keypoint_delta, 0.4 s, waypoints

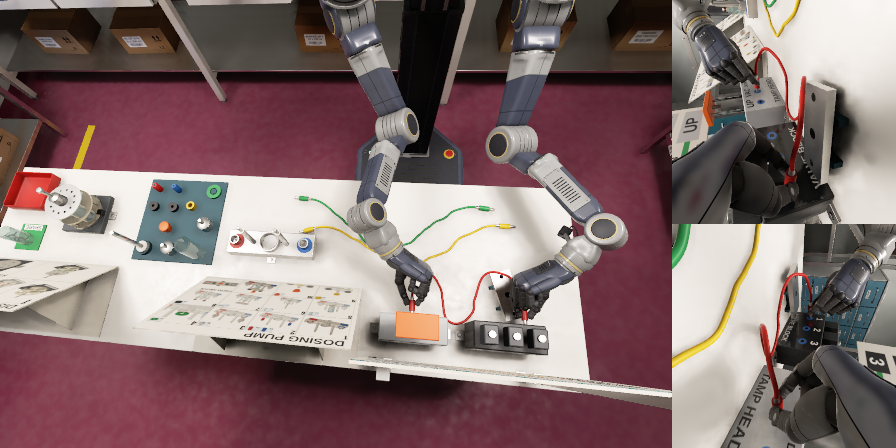R 87 889 114, -7 61 -79, 100 0 -9, 2, tips 16 35 124, 16 59 125, 7 45 62, -10 43 56, -22 42 51. L 337 890 83, -7 61 -79, 100 0 -9, 1, tips 15 -36 124, 16 -59 125, 7 -45 63, -10 -43 56, -22 -41 51. Base. Camera 1810, -10 94 33, 99 10 0

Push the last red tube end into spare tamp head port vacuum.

R500500499504500499495500500t501507498i501494499m500500500r500500500l500500500 L500500498495500500504500499t501479492i503517493m500500500r500501500l500500500 B500500500
